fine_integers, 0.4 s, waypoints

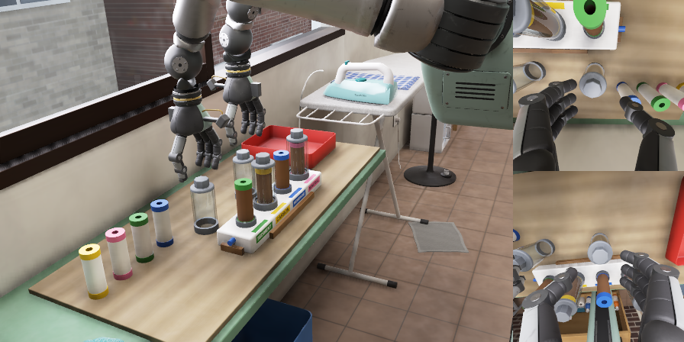R 593 -44 1009, 0 0 -100, -3 -100 0, 66, tips 0 -42 145, 23 40 146, 0 42 147, -23 41 147. L 604 145 992, 0 0 -100, 6 100 0, 66, tips 0 42 145, 23 -40 147, 0 -42 147, -23 -40 146. Base. Camera -43 979 1424, 47 -79 -39, -87 -49 -6
59293,-4421,100929,-31382,548,-43,6620,0,-4179,14502,2303,4036,14618,0,4211,14664,-2303,4055,14660,60412,14514,99248,1003,31364,15,6616,0,4206,14519,2303,-4046,14678,0,-4180,14660,-2303,-3992,14638,0,0,0

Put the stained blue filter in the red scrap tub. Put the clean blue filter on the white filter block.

53635,-4245,104274,-28609,12853,72,6445,0,-4236,14454,2303,4039,14622,0,4062,14664,-2303,4010,14662,63087,18981,99758,13120,28515,6,6442,0,4266,14473,2303,-4032,14686,0,-4026,14653,-2303,-4046,14676,4,-7,-1
